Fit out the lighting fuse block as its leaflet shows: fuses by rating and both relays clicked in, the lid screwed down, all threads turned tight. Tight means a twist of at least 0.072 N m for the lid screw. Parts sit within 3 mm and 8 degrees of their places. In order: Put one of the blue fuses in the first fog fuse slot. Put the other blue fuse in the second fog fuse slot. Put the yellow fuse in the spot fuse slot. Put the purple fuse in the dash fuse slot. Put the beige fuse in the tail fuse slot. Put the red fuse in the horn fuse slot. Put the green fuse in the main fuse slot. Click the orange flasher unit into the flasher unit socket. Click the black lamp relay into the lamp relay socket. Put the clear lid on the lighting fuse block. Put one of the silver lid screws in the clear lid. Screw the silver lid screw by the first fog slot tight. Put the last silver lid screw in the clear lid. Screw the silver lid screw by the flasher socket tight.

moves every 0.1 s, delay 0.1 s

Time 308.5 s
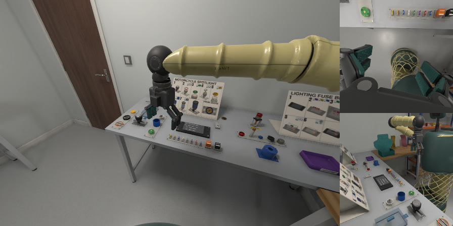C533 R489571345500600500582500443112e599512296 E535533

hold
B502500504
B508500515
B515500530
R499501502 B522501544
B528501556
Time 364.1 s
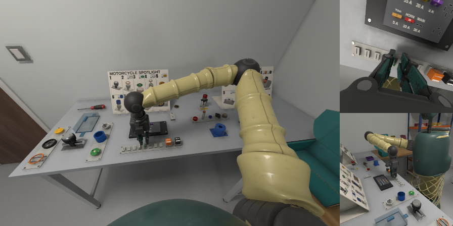C539 R462620344500600500599500514017e577544374 E480539

hold
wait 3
R500505500
R500511500
R500512500
R500509500
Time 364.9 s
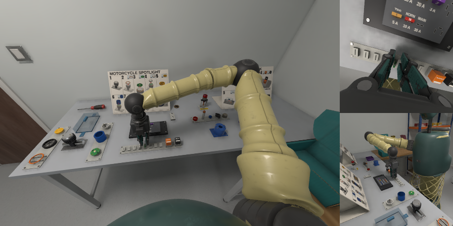C539 R462622344500600500599500513017e577545374 E480539

hold
hold
R500500500500500500483
hold
hold
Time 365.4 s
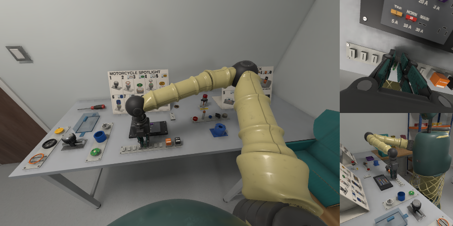C539 R462624345500600500599500513011e577546374 E480539

hold
R499500499
hold
hold
R500491500
R500482501500501500500
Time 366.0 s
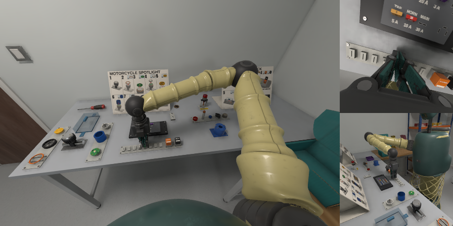C539 R462624344500600500599500513004e576546374 E480539

R501478504500506500500
R502479508500514500500e508492496
R504486514500525500500
R505495518500535500500
R506499520500540500500
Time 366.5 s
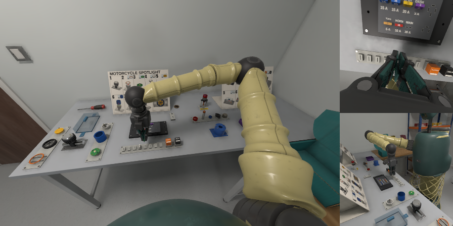C539 R463615348500600500600500491004e580541372 E480539

R507500521500540500500
R507500522500540500500e510498496
R506500521500539500500e508497496
R506500520501539500500e507496496
R506500520501539499500e507497497
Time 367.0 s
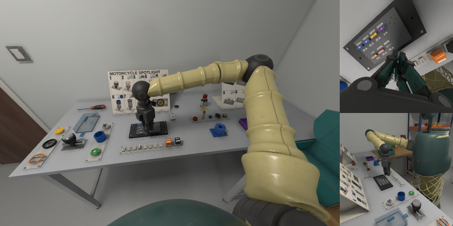C539 R467615360500600499566500425004e585538370 E480539

R506503518500535500500
R504506515500529500500
R502510508501517500500
R500512503
R500509500
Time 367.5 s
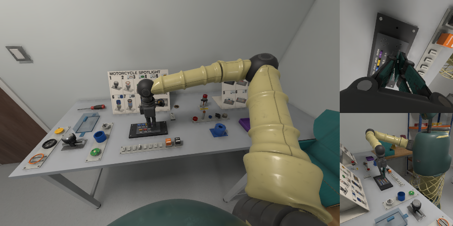C539 R470617368500600500514500401004e588538369 E480539

hold
hold
hold
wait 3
R500501500
R500502501499501499500
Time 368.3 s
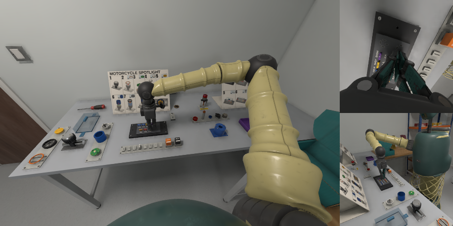C539 R470620368500600500514500401004e588539369 E480539

R500504500
R499505500500500500500
R500507500
R500508500
R500509500
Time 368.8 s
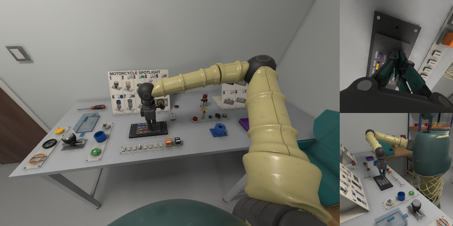C539 R470621369500600500513500401004e588539369 E480539

R500509500
hold
R500507500
R500503500
R500499500
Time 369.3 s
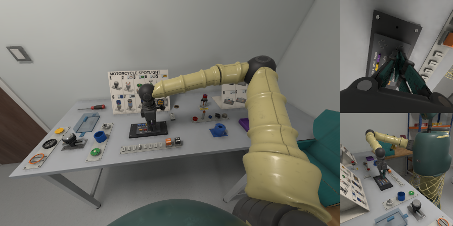C539 R470622369499600500513500401004e588540370 E480539

R500498500
hold
hold
R500499500500500500514
R500499500500500500508
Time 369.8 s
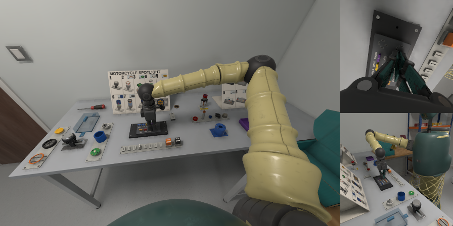C539 R470622368500600499513499401004e587539369 E480539

hold
hold
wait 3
R499490500
R500480499500499500503
R504476495501492500500
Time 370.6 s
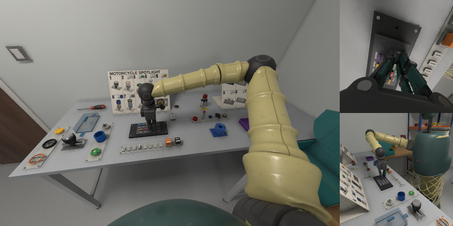C539 R470620369500600499513499401014e588539369 E480539

R509479490500483500505
R515487485500473500500e517505495
R518496482500466500504
R520500481500463500500
R520500480499463499505
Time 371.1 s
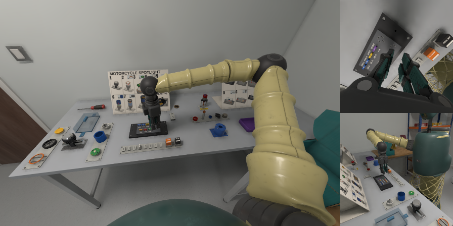C539 R476612362500600500550500414025e595538366 E480539

R519500479499463499500
R519500480500463500504
R520500480500463500500e520511493
R520500480499463500504e519512493
R517501482499464499500e516509494
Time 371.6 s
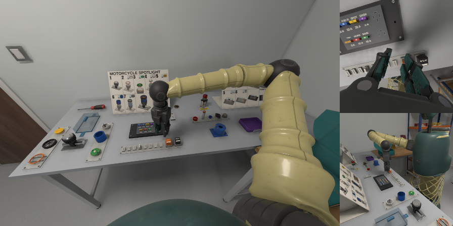C539 R487612351500600501595501469034e606542362 E480539

R513501485500468499500e512509496
R509506490500480500500e508506496
R505509495499494500500e505506499
R502506497e501505501
hold
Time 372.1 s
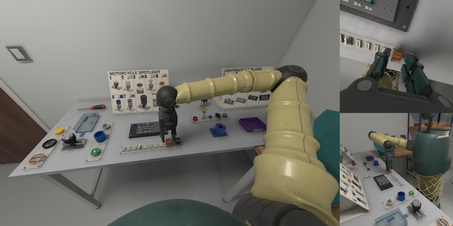C539 R494614344500600500599500514038e613547359 E480539

R500500500
R500500500
hold
hold
hold
R500506500
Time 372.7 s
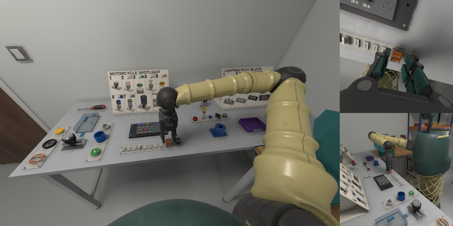C539 R494615344500600500599500513038e613547359 E480539

R500512500
R500513499
R500510499
R500505499
hold
